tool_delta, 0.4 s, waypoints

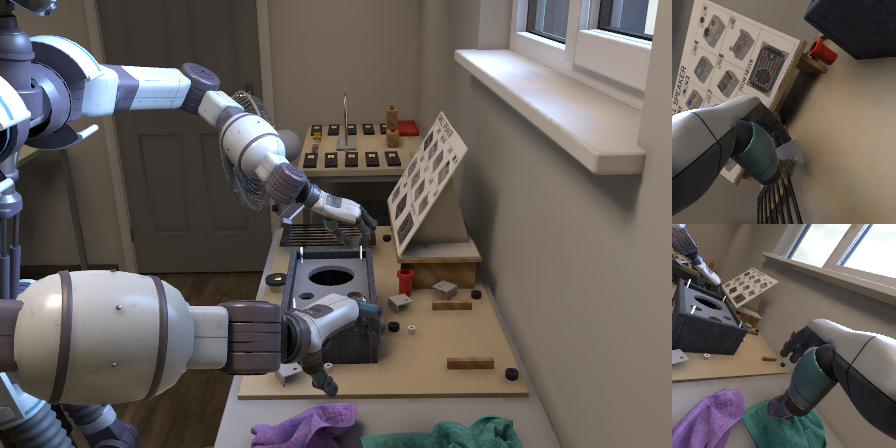R 6 552 836, 31 89 34, 60 -46 65, 81, tips 21 7 153, 34 109 155, 9 108 155. L 36 666 1583, 31 85 43, -94 21 26, 28, tips 21 -33 152, 33 -81 154, 9 -82 153. Base. Camera 1588, -1 37 93, 100 3 0

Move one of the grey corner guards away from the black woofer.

R500500500t500500500i500500500m500501500 L499499497500500500484t502483496i499509498m499507498 B500500500
